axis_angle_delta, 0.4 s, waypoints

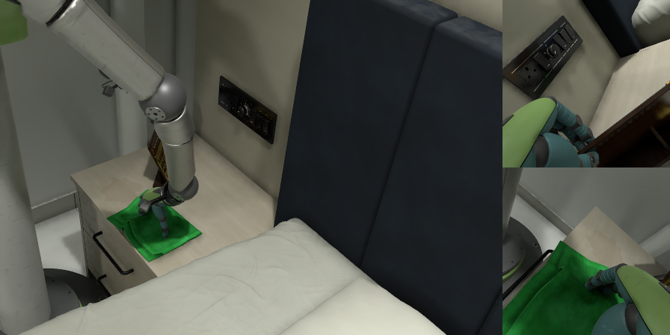R 335 -185 480, 0 1 -100, -4 100 1, 93, tips 16 -6 124, 21 97 126, 4 107 126, -12 107 122, -28 104 102. L 519 56 601, 17 -20 -96, -64 72 -26, 2, tips 15 -37 124, 21 -54 126, 4 -54 125, -13 -52 122, -27 -51 109. Camera -282 -1161 1577, 56 56 -61, 76 -65 9

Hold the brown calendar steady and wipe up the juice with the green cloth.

right position: 0.5 -1.4 -0.4; rotation: -0.98 -0.12 -0.17 1.1; gripper: 7.9; thumb: 0.0 -0.2 -0.1; index: 0.0 -0.5 0.1; middle: -0.1 -0.6 0.1; ring: 0.0 0.0 0.0
left position: 0.0 0.0 -0.1; rotation: 0.43 0.87 -0.25 0.1; gripper: 0.0; thumb: -0.1 -0.9 -0.3; index: -0.1 0.9 -0.3; middle: 0.0 0.2 -0.1; ring: 0.0 0.2 -0.1; little: 0.0 0.0 0.0
